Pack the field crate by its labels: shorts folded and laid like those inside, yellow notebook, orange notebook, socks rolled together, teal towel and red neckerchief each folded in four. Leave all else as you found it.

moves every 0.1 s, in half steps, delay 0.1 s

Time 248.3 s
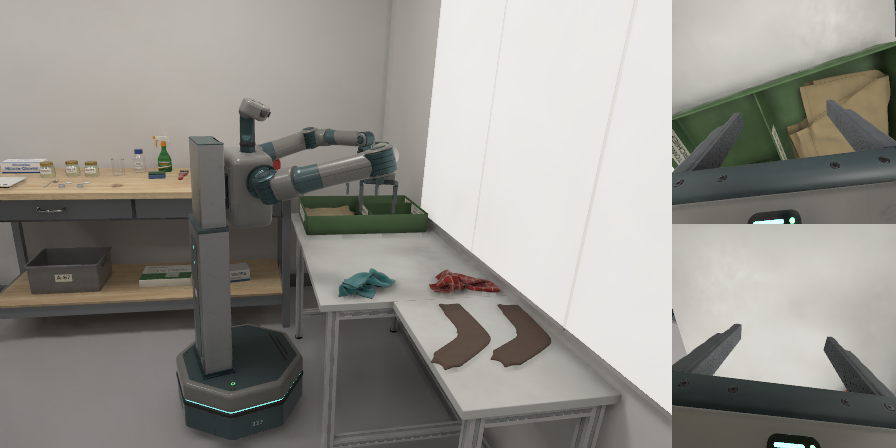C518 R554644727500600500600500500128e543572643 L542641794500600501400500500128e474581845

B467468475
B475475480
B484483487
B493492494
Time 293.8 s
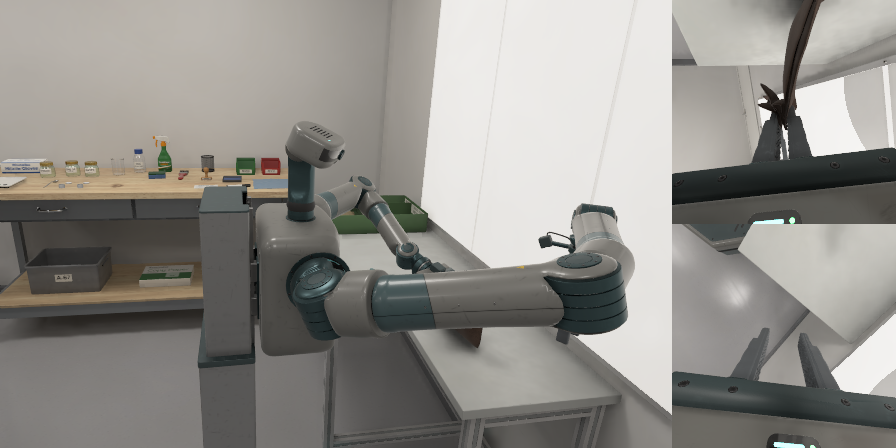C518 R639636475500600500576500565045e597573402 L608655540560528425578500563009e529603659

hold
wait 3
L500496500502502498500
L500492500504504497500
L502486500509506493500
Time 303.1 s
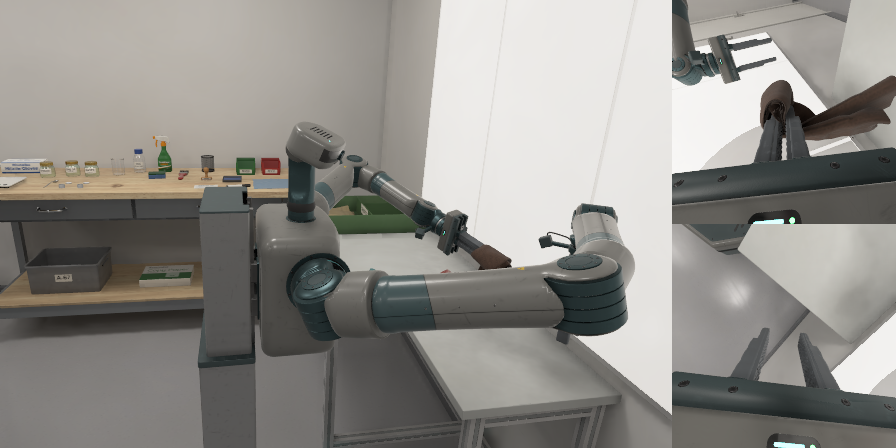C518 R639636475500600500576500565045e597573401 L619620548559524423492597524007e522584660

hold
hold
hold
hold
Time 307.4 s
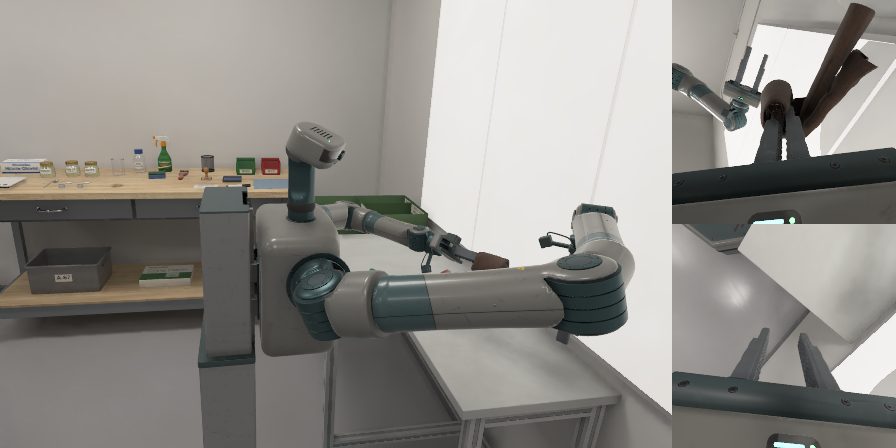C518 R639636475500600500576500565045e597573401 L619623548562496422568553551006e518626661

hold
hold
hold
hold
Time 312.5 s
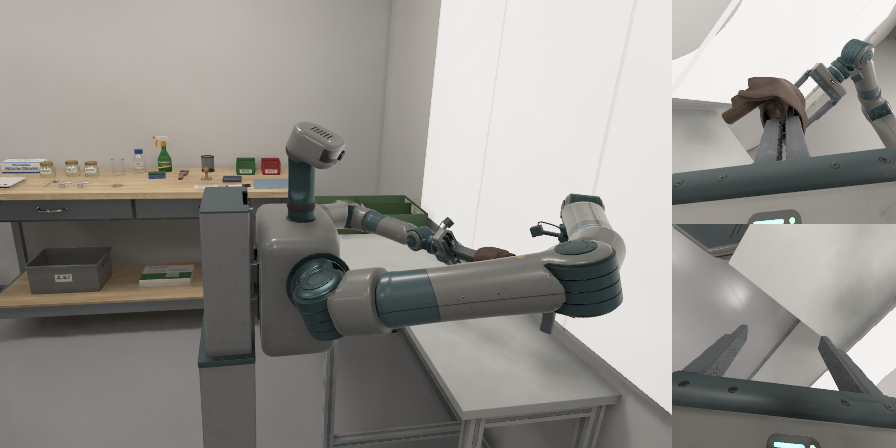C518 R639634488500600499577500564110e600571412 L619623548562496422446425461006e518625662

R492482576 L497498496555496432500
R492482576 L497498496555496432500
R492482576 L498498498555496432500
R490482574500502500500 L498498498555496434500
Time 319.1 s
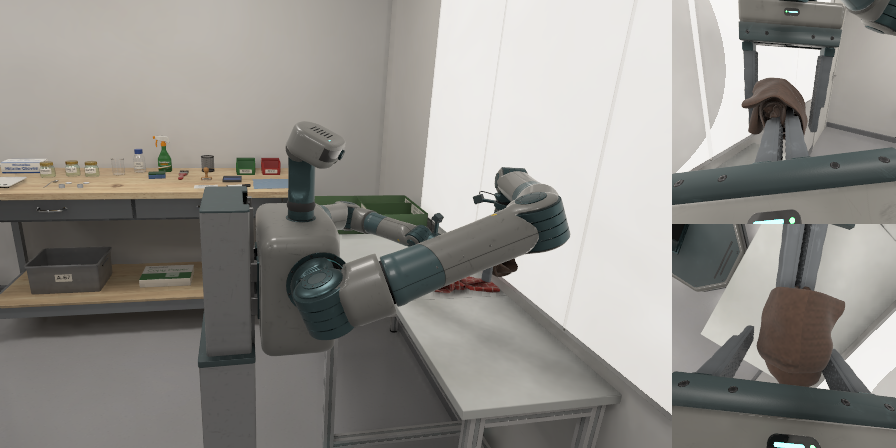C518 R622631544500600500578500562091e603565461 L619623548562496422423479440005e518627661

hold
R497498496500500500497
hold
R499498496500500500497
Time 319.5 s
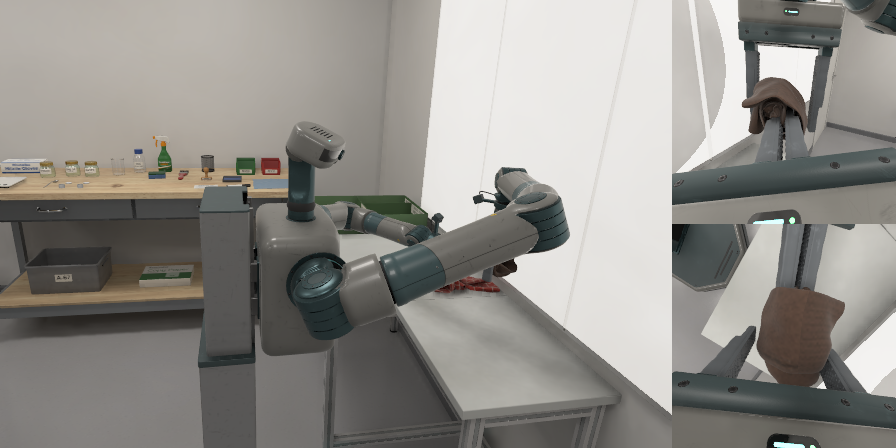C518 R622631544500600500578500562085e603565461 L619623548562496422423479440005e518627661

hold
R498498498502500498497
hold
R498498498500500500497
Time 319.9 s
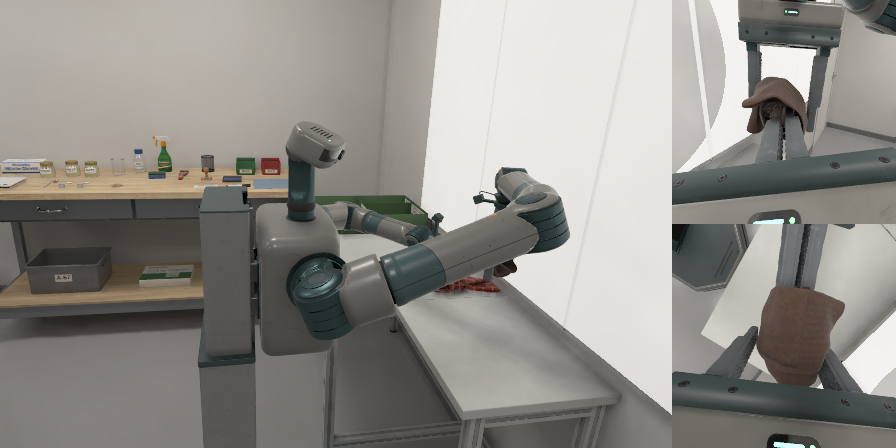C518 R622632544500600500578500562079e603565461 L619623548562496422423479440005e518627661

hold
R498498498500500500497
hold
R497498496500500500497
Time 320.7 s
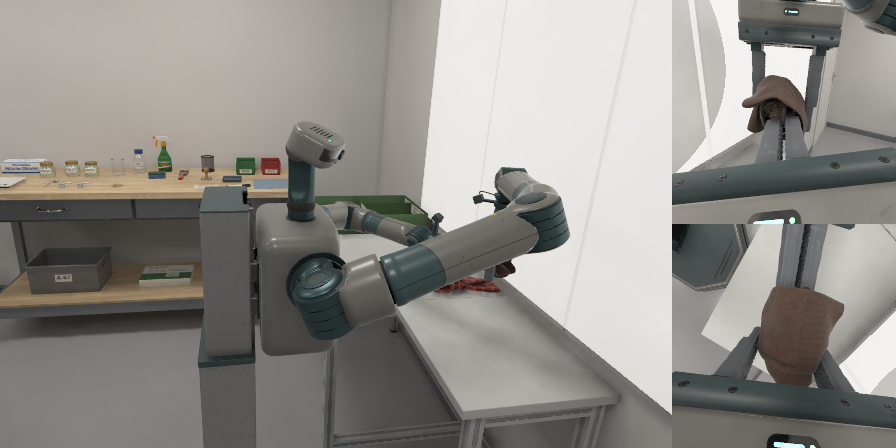C518 R622631544500600500578500562067e603565461 L619623548562496422423479440005e518627661

hold
R498498498500500500497
hold
R497498496502500500497
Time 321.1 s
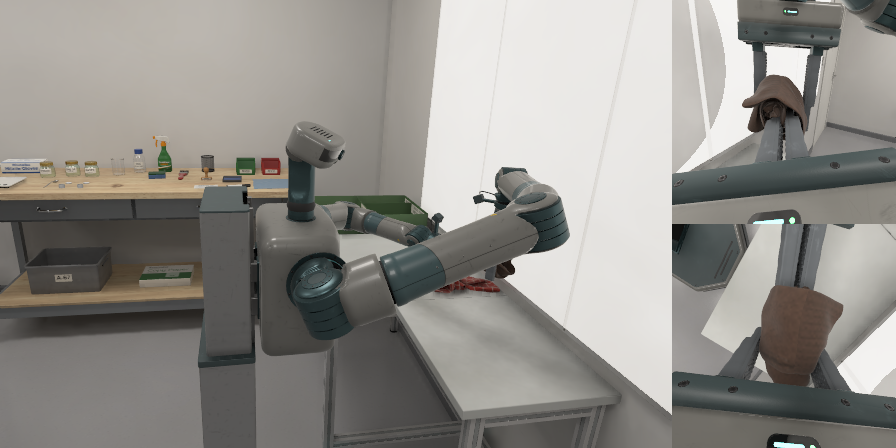C518 R622631544500600500578500562061e603565461 L619623548562496422423479440005e518627661

hold
R497498496500500500497
hold
R498498498500500500497
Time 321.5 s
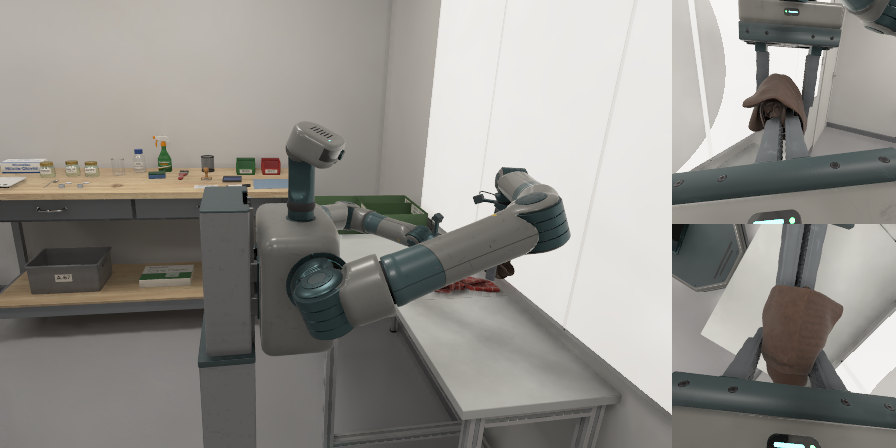C518 R622631544500600500578500562055e603565461 L619623548562496422423479440005e518627661

hold
R498498498502500500497
hold
R497498496500500500497
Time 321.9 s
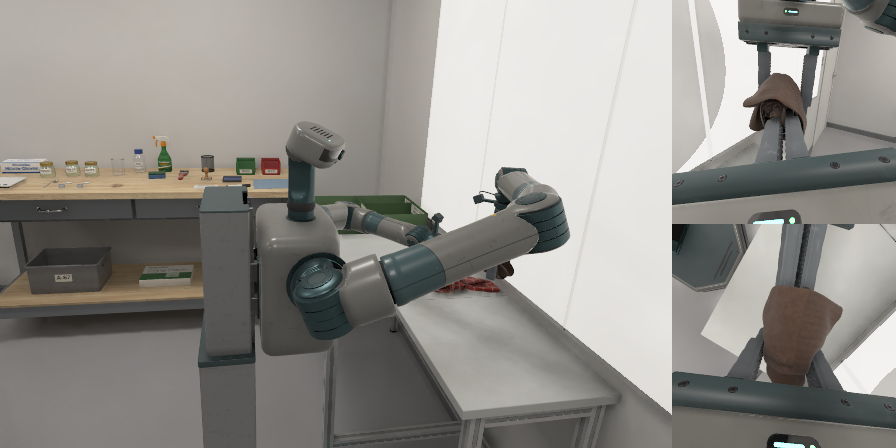C518 R622631544500600500578500562049e603565461 L619623548562496422423479440005e518627661

hold
R497498496500500500497
hold
R500498498500500498497
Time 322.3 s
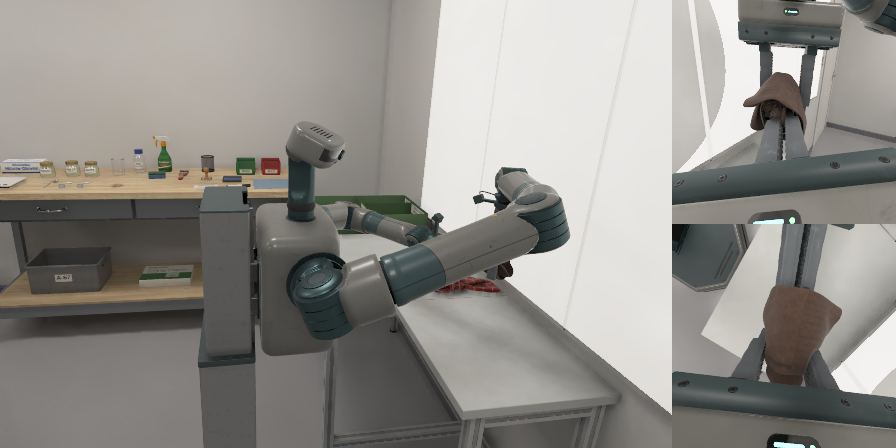C518 R622631544500600500578500562044e603565461 L619623548562496422423479440005e518626661

hold
R498498498500500500497
hold
hold
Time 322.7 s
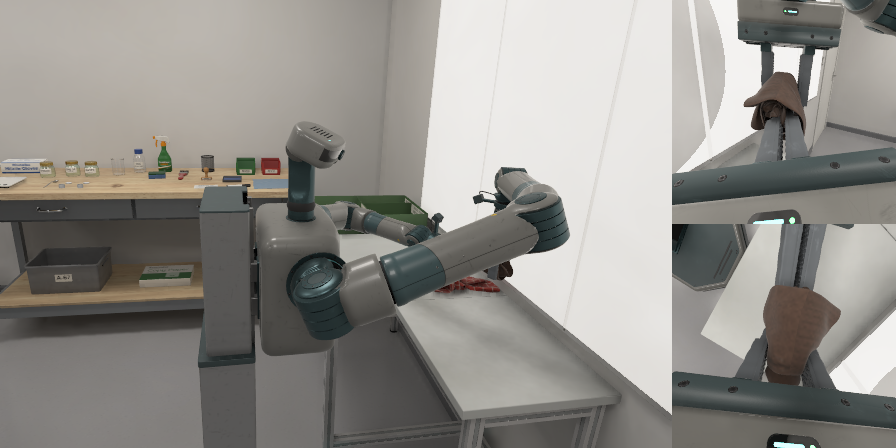C518 R622631544500600500578500562039e603565461 L619623548562496422423479440005e518626661

hold
hold
R497498496500500498497
hold
R497498496500500500497
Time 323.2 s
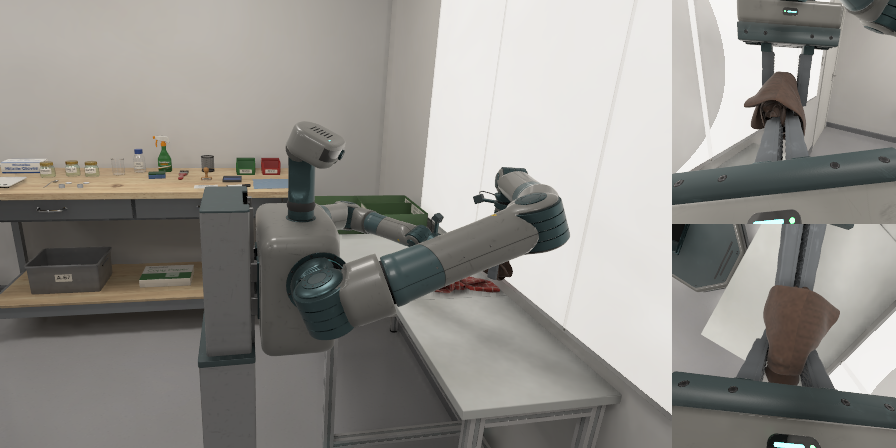C518 R622631544500600500578500562036e603565461 L619623548562496422423479440005e518626661

hold
R498498498502500500497
hold
R498498498502500498497
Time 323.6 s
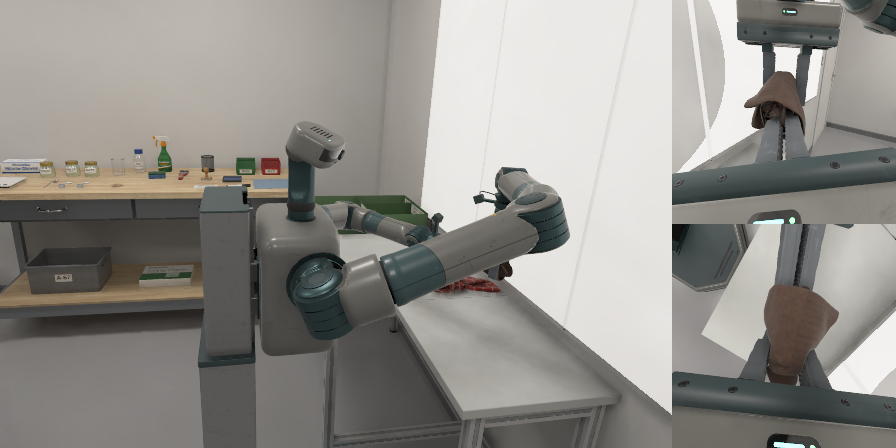C518 R622631544500600500578500562033e603565461 L619623548562496422423479440005e518626661

R497498496500500500500
R495498497500500500497
hold
R496498499500500500497
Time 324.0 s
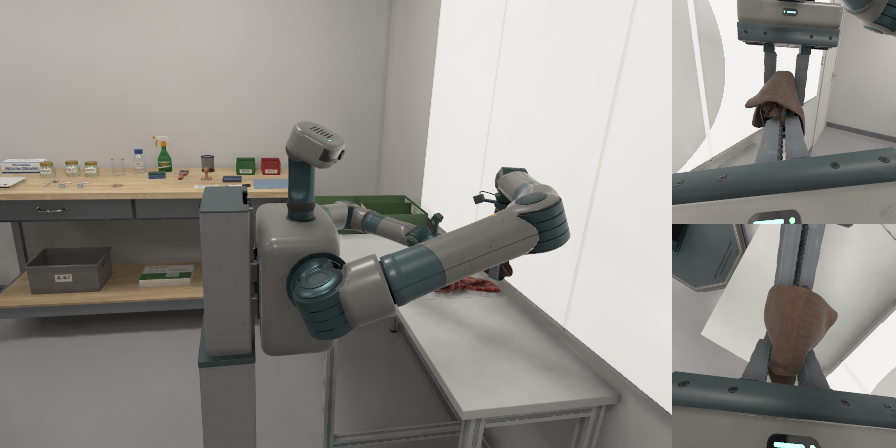C518 R622631544500600500579500562030e603565461 L619623548562496422423479440005e518626661

hold
hold
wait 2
L501498496500500500510
L501498496500500500508
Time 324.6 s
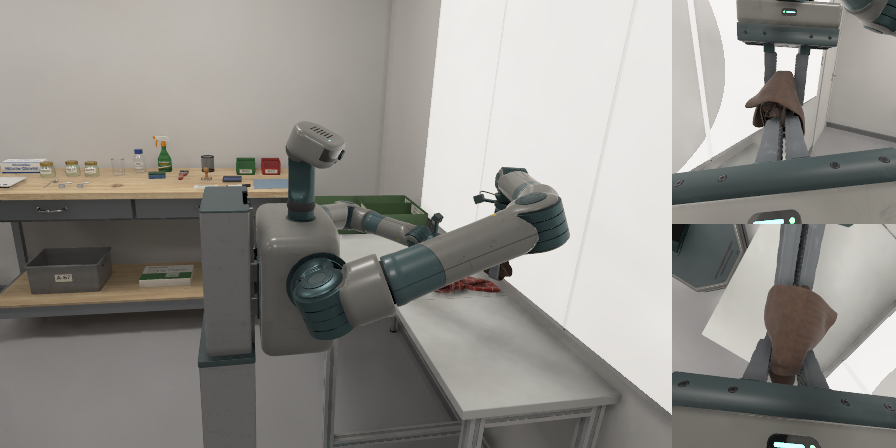C518 R622631544500600499579500562028e603565461 L619623548562496422423479440005e518626661

hold
R498498498502498500497 L499498496
hold
R496498499502500500497 L496498499
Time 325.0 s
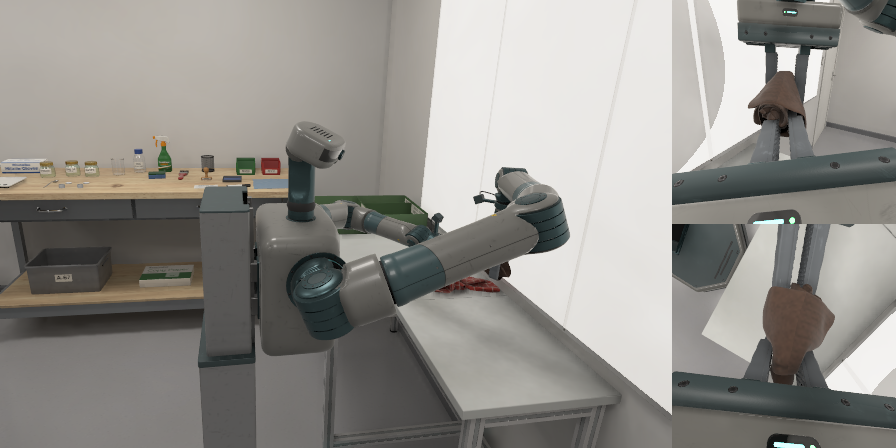C518 R622631544500600499579500562026e603565461 L619623548562496421423480440012e518626662

L494498501
L493498505
L491498505
R500498498500498500497 L491500507
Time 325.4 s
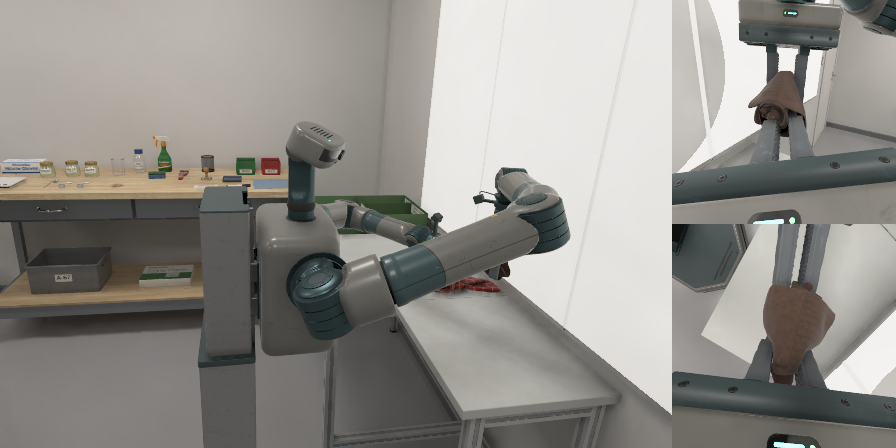C518 R622632544500600500579500562025e603565461 L619623549562496421423480440012e517625662

L489500510
R499498496 L488500512
R499496496500500498497 L486500512
L484500512
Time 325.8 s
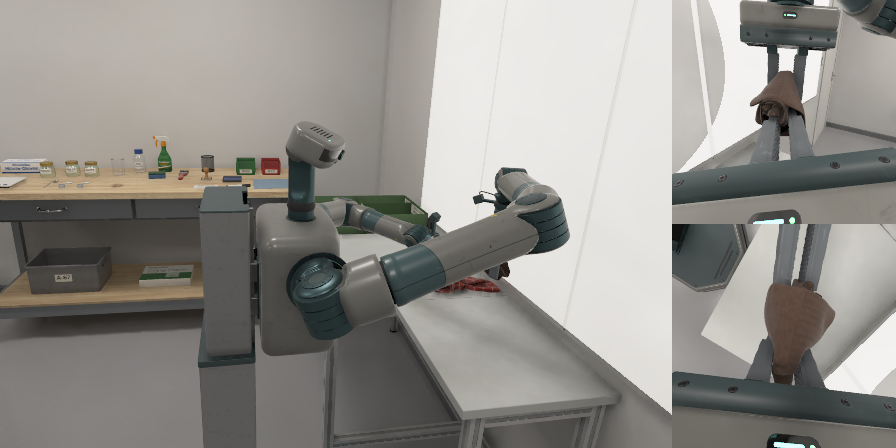C518 R622632544500600500578500562023e603565461 L617623550562496421423479440013e515623663

L488500512
L491500507
R499498496
R499498496502500502497
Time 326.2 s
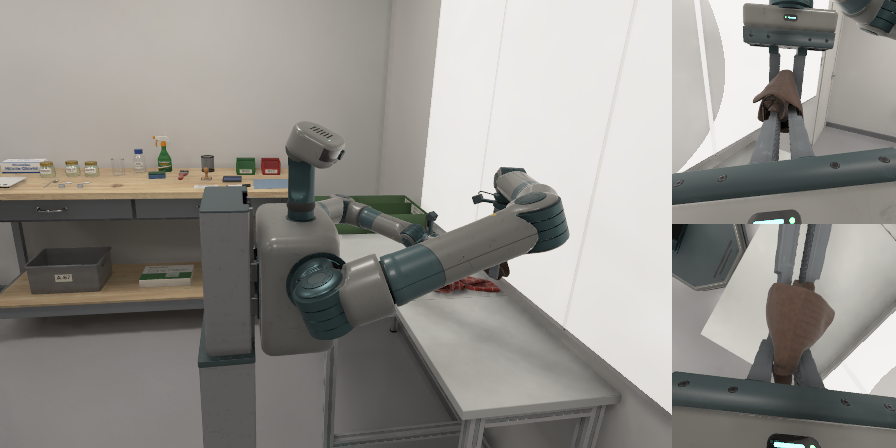C518 R622631544501600499578500562022e603565461 L616623553562496422423479440013e513621664

hold
hold
R497498496500500500500
L496498499
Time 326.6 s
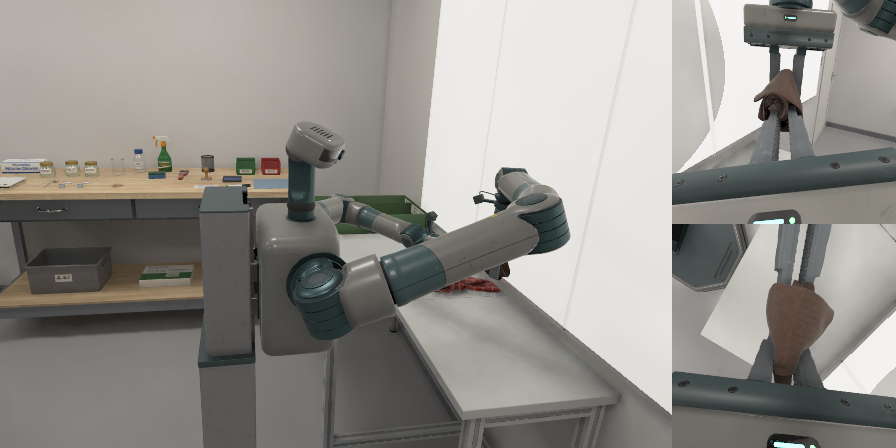C518 R622632544500600500578500562021e603565461 L615623553562496421423479440013e513621664

L493498505
L488498512
L482498517
L477500521
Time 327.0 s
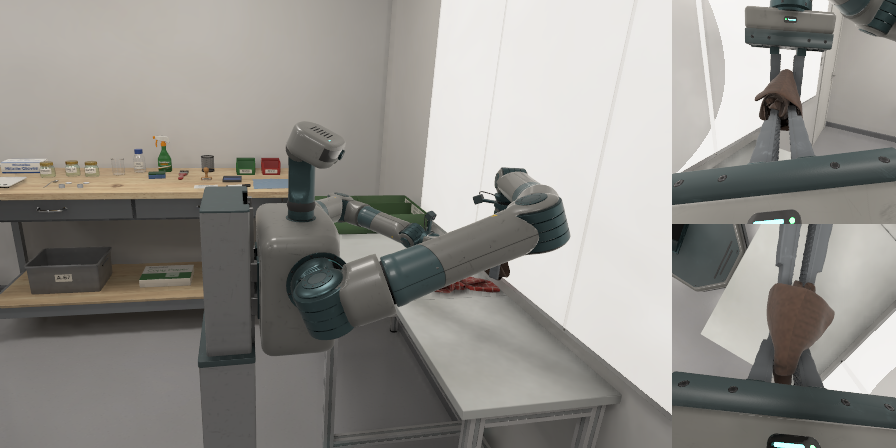C518 R622632544500600500578500562021e603565461 L614623554562496421423479440013e512620665

L475498524
L473500524
L472500528
L468500533
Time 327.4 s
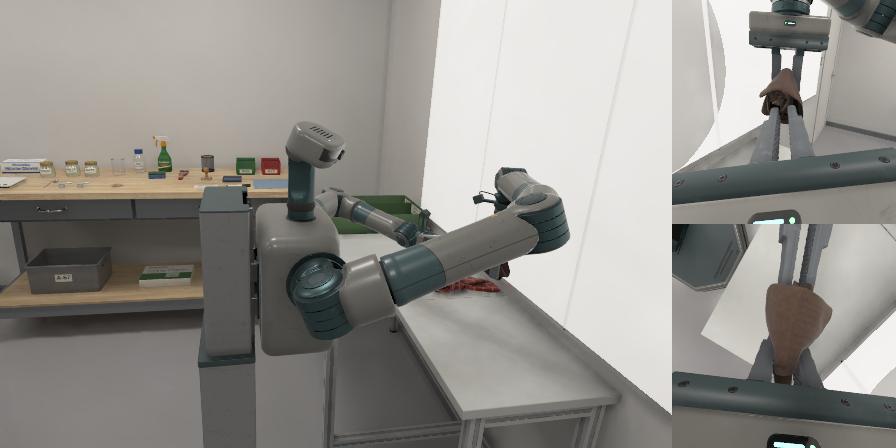C518 R622631544500600500578500562021e603565461 L611623559562496422423479440013e506616667

L461500542
L460500544
L468500533
hold
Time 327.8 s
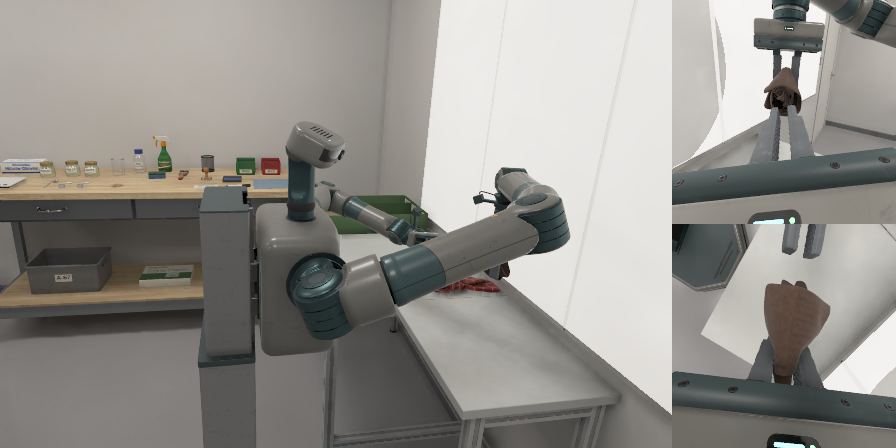C518 R622632544500600500578500562021e603565461 L605624566562496422423479440013e498611669

hold
L497498496
hold
hold
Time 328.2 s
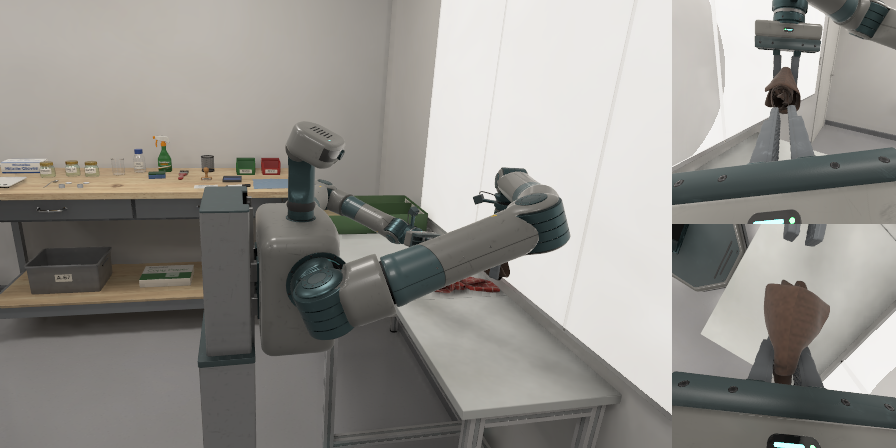C518 R622632544500600500578500562021e603565461 L604624567562496422423479440013e495609670

hold
hold
L499498496
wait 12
L498496498500500502500
L500496498499498504500
L502494500495498507500
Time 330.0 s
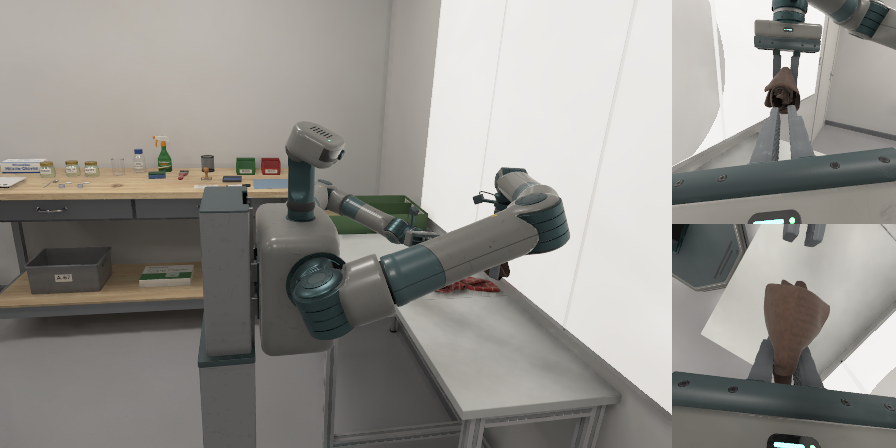C518 R622632544500600500578500562021e603565461 L604624567562496422423479440013e495609670

L504492499489498510500
L505490503484498514500
L507488505480498519500
L509486507477496521500e506496499
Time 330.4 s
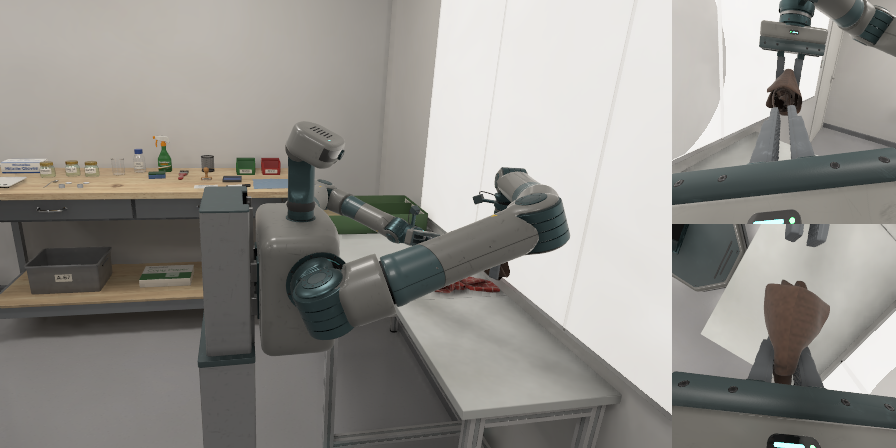C518 R622632544500600500578500562021e603565461 L604623568563496422425472441013e495609670

L511484509471496526500e508492499
L514484510466496531500
L516480514462494534500
L518480516459494538500
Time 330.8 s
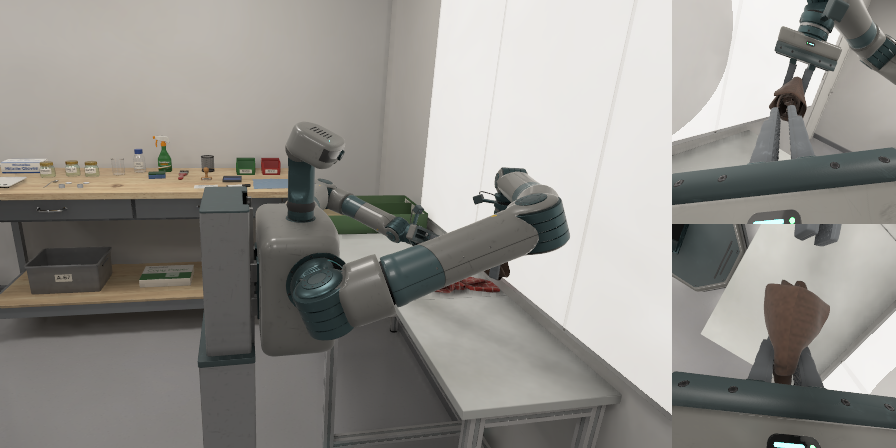C518 R622632544500600500578500562021e603566461 L606621570565493424431452445013e495608670

L521480517455494541500
L521480521450494543500e506496499
L523482523446494546500e508494499
L526482525440494549500e506490501
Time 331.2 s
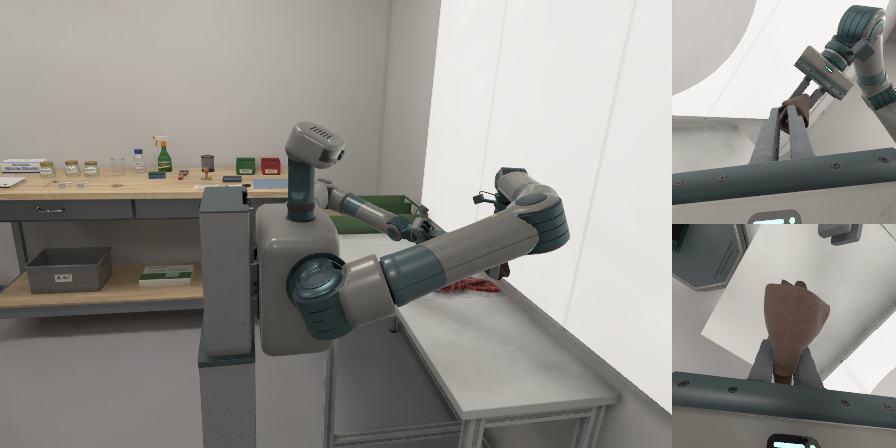C518 R622631544500600500578500562021e603565461 L610618573570491429447426458013e495609670

L526482527437492551500
L526484529435492554500
L527488533431492556500
L529490534429494556500e506496499
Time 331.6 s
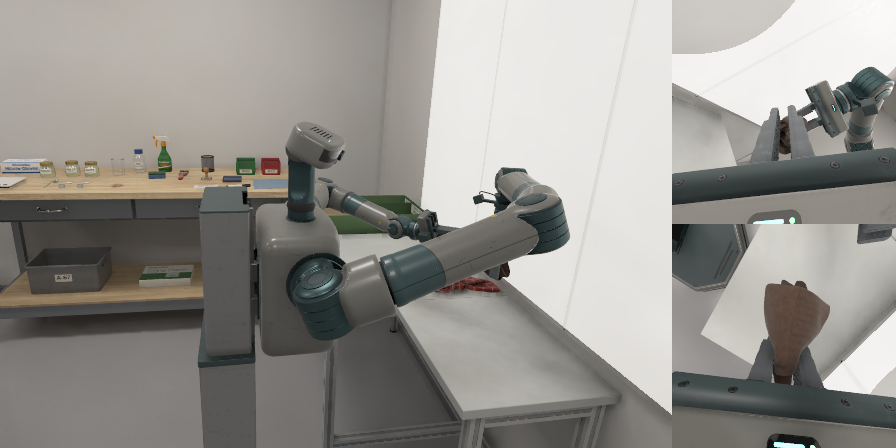C518 R622632544500600500578500562021e603566461 L615615578576489436479403492013e495608670

L529490534425492557500e508494499
L529494534421492558500e508494499
L527498535419492558500e508494499
L527502537417492558500
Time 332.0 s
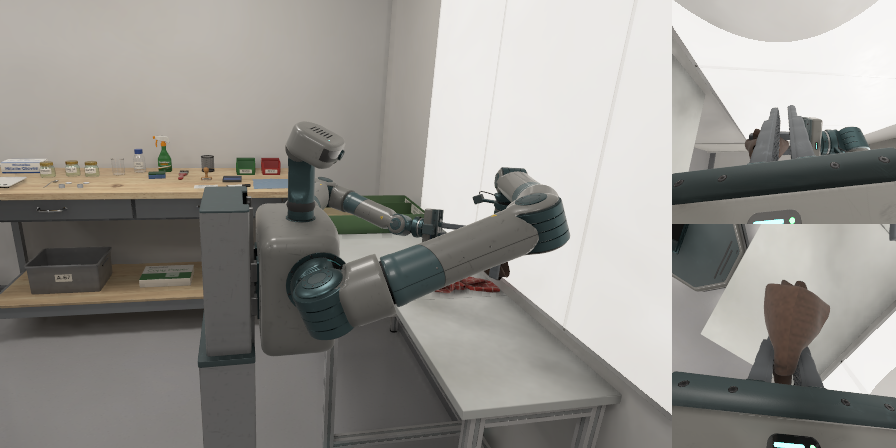C518 R622632544500600500578500562021e603566461 L620614584582489443508405529013e496607670

L525504537415490558500
L525510537415490558500
L523512535413490557500
L521514531413488557500
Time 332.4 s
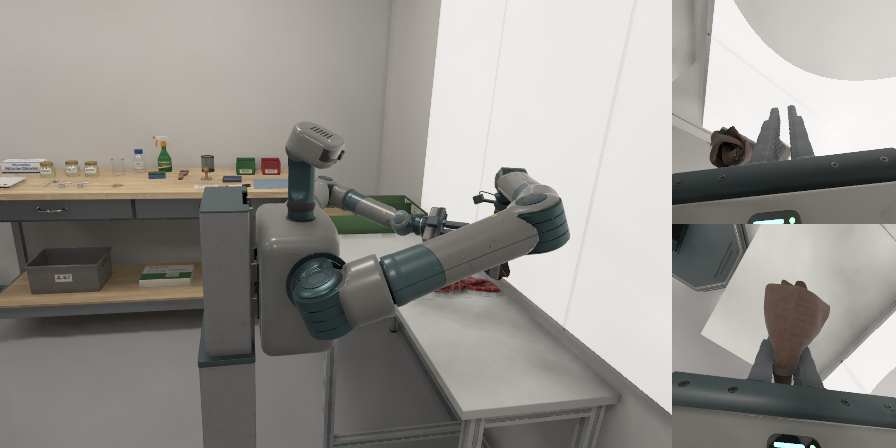C518 R622631544500600500578500562021e603565461 L625615591588494453536442573013e496606670

L518518530413488555500
L514518526413488555500
L512522525413486555500
L509522521414486552500
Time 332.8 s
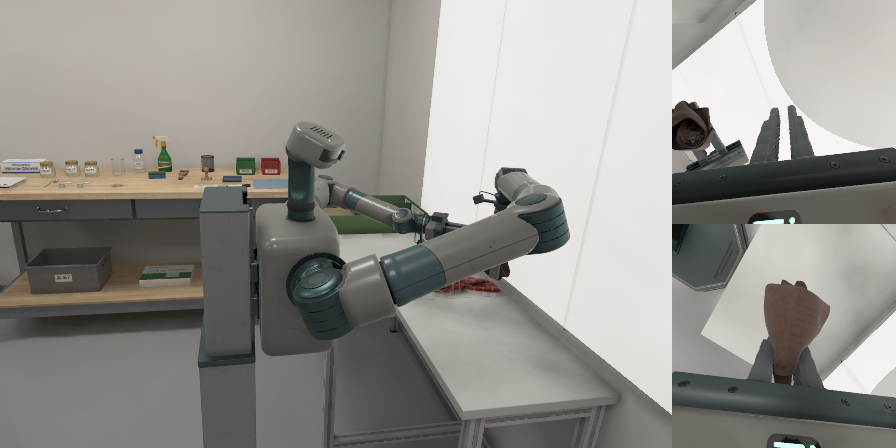C518 R622632544500600500578500562021e603565461 L628618596591500459541491591013e496605669

L506524517416486550500
L506526515416486548500
L504524512418486548500
L501524508422486547500
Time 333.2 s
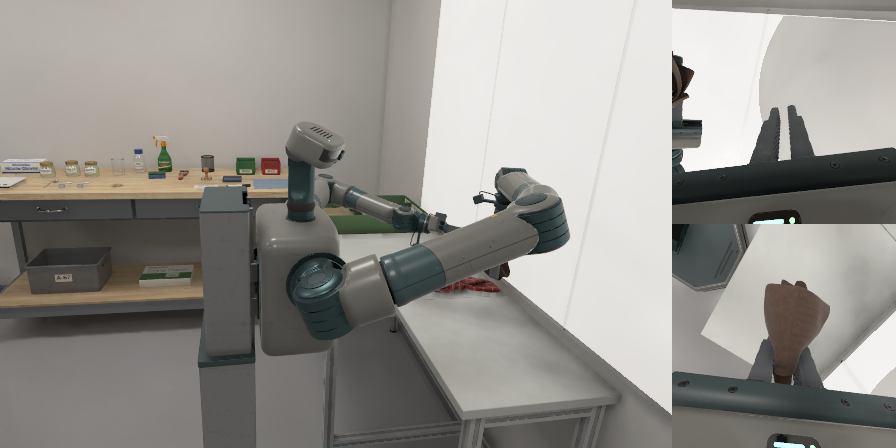C518 R622632544500600500578500562021e603565461 L630623599593511464526552581013e497604669

L499522504426486545500
L496522503427484543500
L494520501431484540500
L494518499435486537500
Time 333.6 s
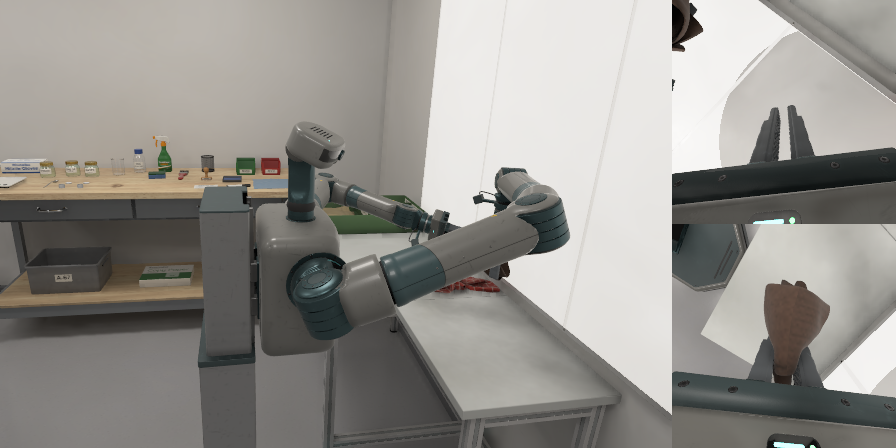C518 R622632544500600500578500562021e603565461 L630627601592518465505583556013e497603669

L493516495439486537500
L493514493442488534500e506504499
L491512491448488532500e504504499
L491512491452488529500e502500500
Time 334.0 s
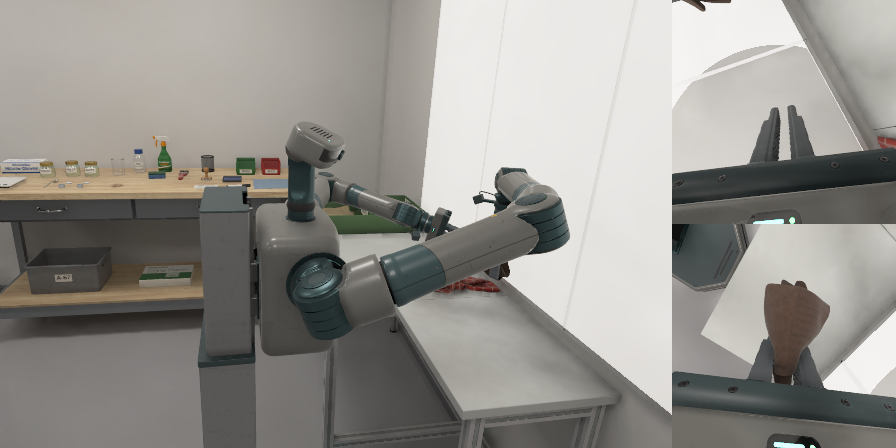C518 R622632544500600500578500562021e603565461 L629630601590525464481596522013e497602669

Re497496505 L491510493457490526500e504496499
L493508491463490523500
L493504491466492519500
L493504491472492516500
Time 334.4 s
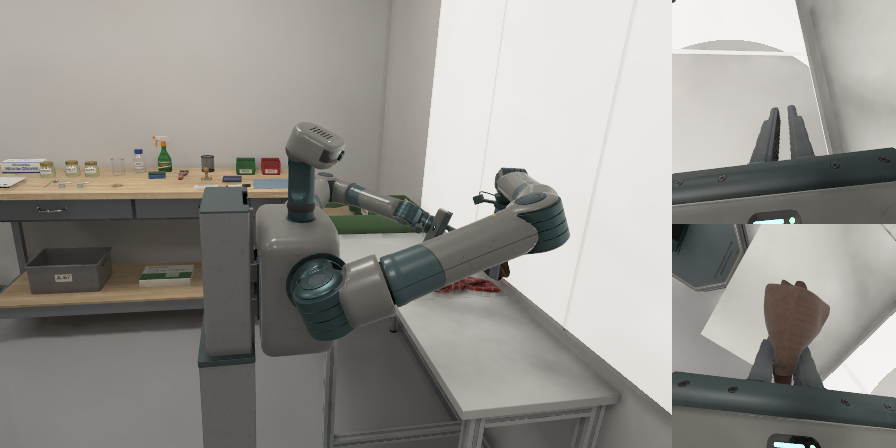C518 R622632544500600500578500562021e603565461 L628632600588530462465594495013e497602669

L495502493478494513500
L495502495483496510500
L497500494487498508500
L497500496
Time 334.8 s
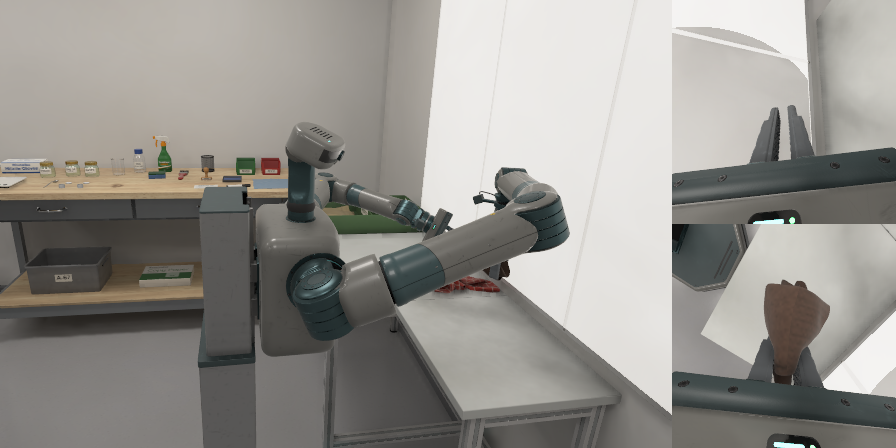C518 R622632544500600500578500562021e603564461 L628633599586532461458588480013e497602669

hold
hold
hold
hold
L500498500498496502500
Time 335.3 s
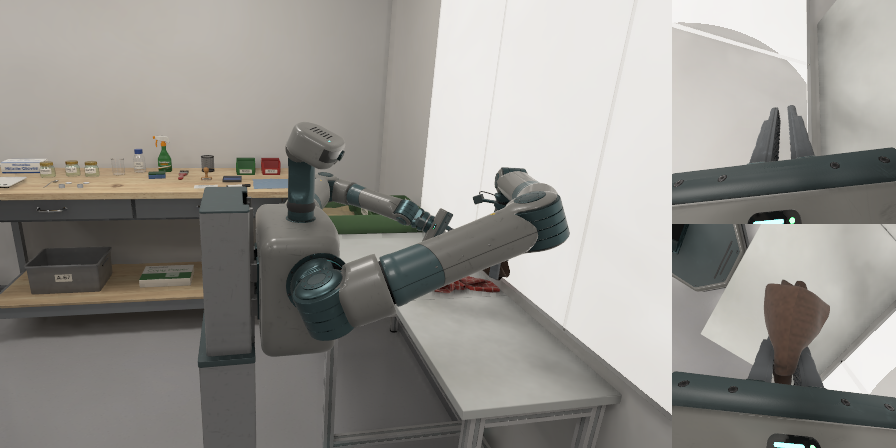C518 R622632544500600500578500562021e603564461 L627633599586533460456587477013e497602669

L503500506495492509500
L508502515490486516500
L511504523485480522500
L512508531480472529500
